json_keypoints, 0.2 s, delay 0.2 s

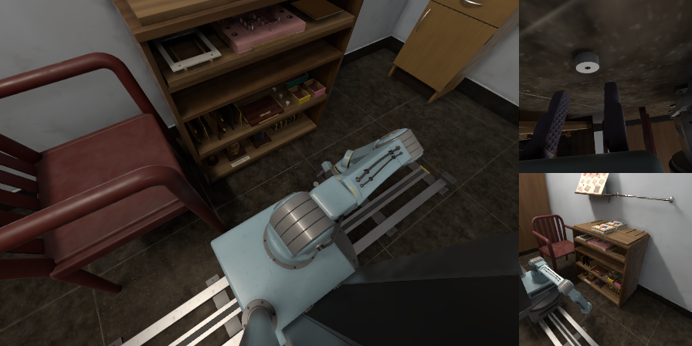R 241 -391 57, 12 50 -86, -97 24 1, 39. Base. Head -31 60. Camera -3 150 1011, 42 -26 -87, -52 -85 0
{"arm": {"points": [226.8, -450.6, 160.5, 269.2, -397.9, 57.2, 212.1, -383.7, 57.7]}, "base": [0.0, 0.0, 0.000], "head": [-0.549, 1.049]}

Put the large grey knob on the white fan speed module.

{"arm": {"points": [226.1, -451.9, 155.2, 269.1, -397.0, 53.3, 212.1, -382.7, 53.8]}, "head": [-0.547, 1.049]}
